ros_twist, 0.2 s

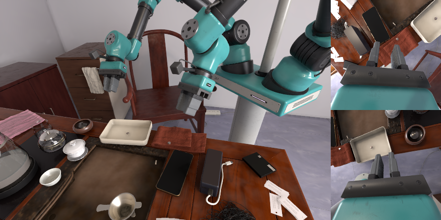R 774 -102 916, 44 51 -74, 72 -69 -5, 16. L 608 186 922, 54 17 -82, 5 -98 -17, 30. Camera 847 534 1204, -36 -75 -56, -88 46 -5

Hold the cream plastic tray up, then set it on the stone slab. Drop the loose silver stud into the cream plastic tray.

right_twist: {linear: {x: 0.084, y: 0.087, z: -0.153}, angular: {x: -0.13, y: -0.03, z: 0.48}}
right_gripper: {position: 0.016}
left_twist: {linear: {x: 0.044, y: -0.097, z: -0.155}, angular: {x: -0.38, y: -0.22, z: 0.30}}
left_gripper: {position: 0.030}
